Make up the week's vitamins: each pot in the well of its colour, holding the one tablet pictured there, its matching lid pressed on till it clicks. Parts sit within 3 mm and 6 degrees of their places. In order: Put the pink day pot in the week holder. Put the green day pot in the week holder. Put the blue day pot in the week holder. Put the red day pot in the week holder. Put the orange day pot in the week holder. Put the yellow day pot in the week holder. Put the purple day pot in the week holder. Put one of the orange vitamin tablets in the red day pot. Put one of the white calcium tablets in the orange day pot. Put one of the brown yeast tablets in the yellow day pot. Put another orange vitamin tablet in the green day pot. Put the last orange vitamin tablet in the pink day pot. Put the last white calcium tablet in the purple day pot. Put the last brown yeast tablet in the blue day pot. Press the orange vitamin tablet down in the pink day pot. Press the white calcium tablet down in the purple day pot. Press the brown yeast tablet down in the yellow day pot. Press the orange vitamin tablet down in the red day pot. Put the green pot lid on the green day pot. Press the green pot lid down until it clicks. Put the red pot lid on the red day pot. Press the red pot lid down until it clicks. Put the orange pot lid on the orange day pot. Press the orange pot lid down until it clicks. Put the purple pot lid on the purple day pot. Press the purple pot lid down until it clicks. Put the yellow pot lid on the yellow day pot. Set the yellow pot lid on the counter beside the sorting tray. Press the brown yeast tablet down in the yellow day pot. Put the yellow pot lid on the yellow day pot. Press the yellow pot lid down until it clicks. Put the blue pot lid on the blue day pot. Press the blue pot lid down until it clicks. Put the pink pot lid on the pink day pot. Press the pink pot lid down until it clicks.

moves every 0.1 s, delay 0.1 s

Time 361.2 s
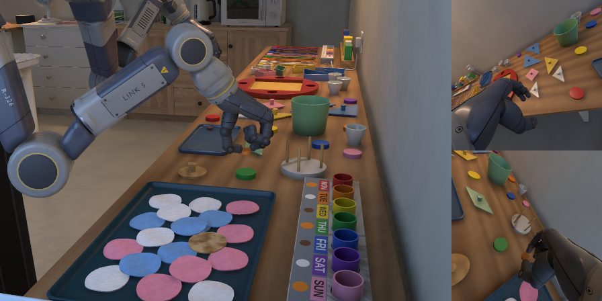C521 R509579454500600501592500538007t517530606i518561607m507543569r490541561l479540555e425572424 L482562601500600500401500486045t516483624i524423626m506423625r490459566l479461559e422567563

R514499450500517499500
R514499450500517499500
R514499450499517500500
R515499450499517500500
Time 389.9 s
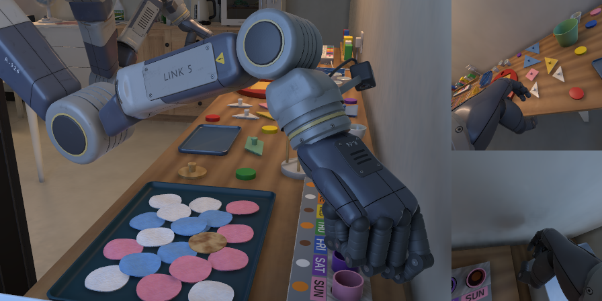C521 R532568346501600499562499421013t518527606i518567607m506543574r490540566l479539559e453548402 L482562601500600500401500486045t516483624i524423626m506423625r490459566l479461559e422567563

hold
hold
R499500499
Ri500500501
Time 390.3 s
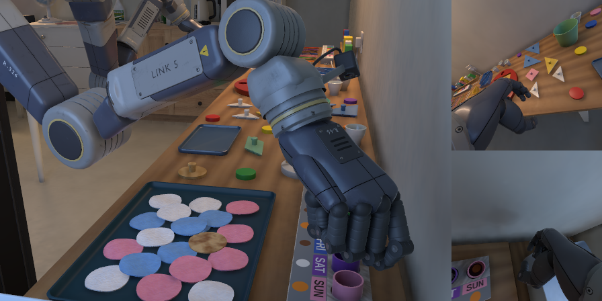C521 R529567347500600500562499421013t518527606i518567607m506543574r490540566l479539559e452549402 L482562601500600500401500486045t516483624i524423626m506423625r490459566l479461559e422567563

Rt513507503i499507504m500500505r500500502
Rt535524500i499534510m499511532r500498515l500499506
Rt545542489i503558501m497554551r496523547l496507529
Rt533553474i507558489m498597528r492574547l486541543
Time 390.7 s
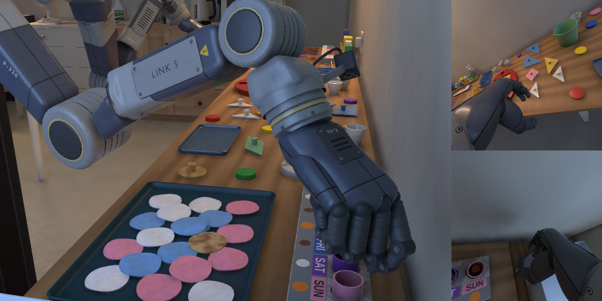C521 R529566346500600500562500421011t534535610i516579614m506544586r491539571l479539561e452549402 L482562601500600500401500486045t516483624i524423626m506423625r490459566l479461559e422567563

Rt506553467i509540481m500595492r492603510l477574523
Rt490536476i507518487r496577483l484570497
Rt493517485i503504496m501511492r501525487l496537486
Rt495502500i498489510m500493505r501502499l501513490
